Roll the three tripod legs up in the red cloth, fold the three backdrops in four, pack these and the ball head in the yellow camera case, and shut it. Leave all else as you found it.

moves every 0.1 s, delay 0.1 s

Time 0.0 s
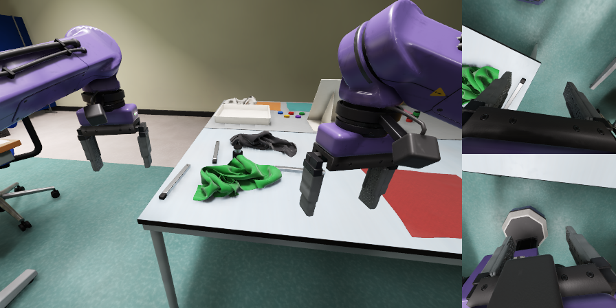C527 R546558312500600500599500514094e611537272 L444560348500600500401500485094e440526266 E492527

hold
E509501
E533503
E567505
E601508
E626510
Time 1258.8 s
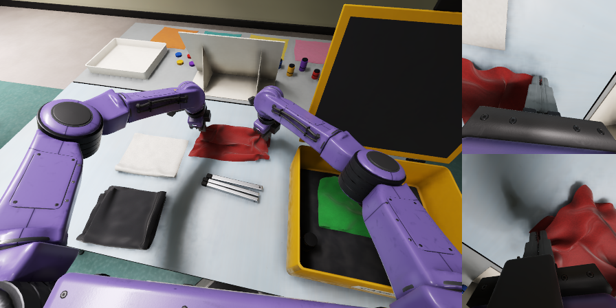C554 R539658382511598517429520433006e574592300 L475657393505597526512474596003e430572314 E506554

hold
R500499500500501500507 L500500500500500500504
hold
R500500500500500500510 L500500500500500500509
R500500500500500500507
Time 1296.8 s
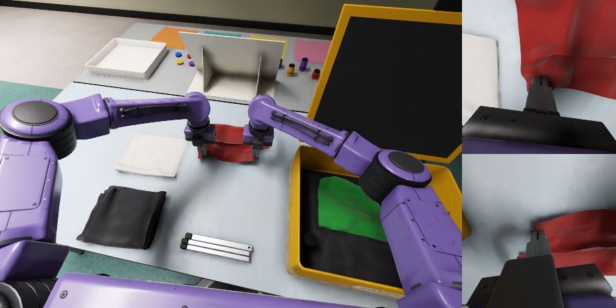C554 R526654359500600500401500510002e583590298 L479654362501600500598500481002e420570311 E506554

R500457495499502500500 L500457499e495480496
R500454494499502500500 L501454498499500500500e496480496
R500453493499502500500 L501453498e496480495
R500453492500502500500 L501453497e495480494
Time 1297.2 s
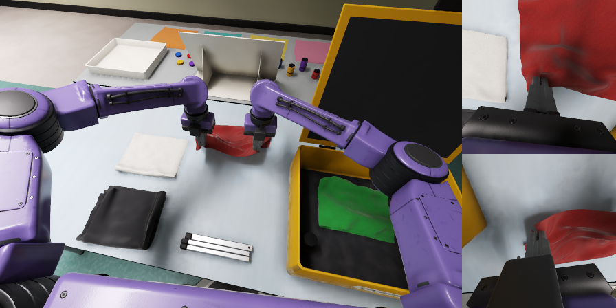C554 R526640357499600500401499512002e586585299 L479640362501600500598499481002e418563310 E506554

R500453489 L500454495
R499453486500502500500 L500453491
R498452482e507473498 L499452486
R497452478e508473497 L498451482
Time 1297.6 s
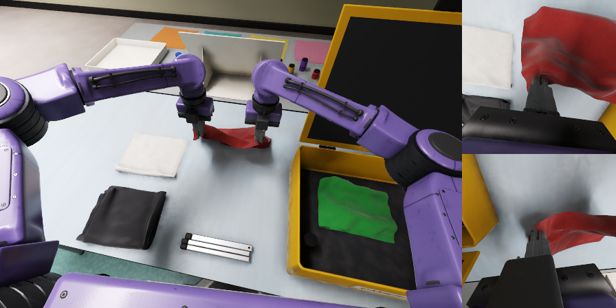C554 R526625354499600500401499514002e589576299 L479625360501600500598499481002e416556307 E506554

R496452475499501500500e509472495 L497452479
R496455473499501499500e507472495 L496455476
R496458472499502499500 L496459474
R496464471 L495465473
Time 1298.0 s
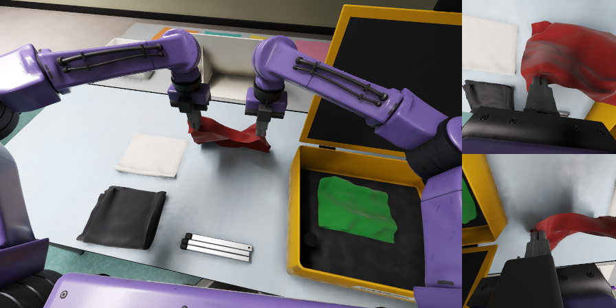C554 R525610346499600500401499516002e592567297 L478610353501600500598499481002e412548303 E506554

R495470470 L495470473
R495475469499501500500 L495475473
R495478469 L495478472
R495480468 L495480470e487491485
